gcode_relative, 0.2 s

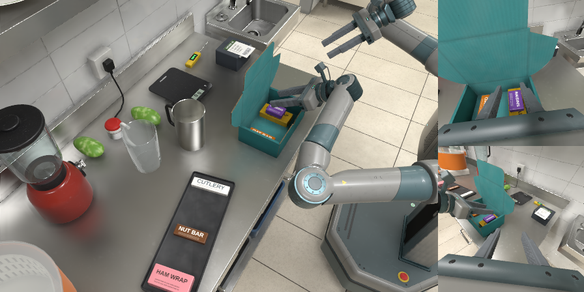R 545 -118 206, 70 41 -59, 51 -86 0, 59. L 649 102 109, 82 -9 -57, -12 -99 0, 51. Base. Camera 459 981 968, 27 -55 -79, -91 -42 -1

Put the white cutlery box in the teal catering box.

T1 G91 G1 X-0.2 Y-0.6 Z0.0
T2 G91 G1 X2.4 Y41.5 Z6.6 A0.0 B0.0 C1.1 S47.8
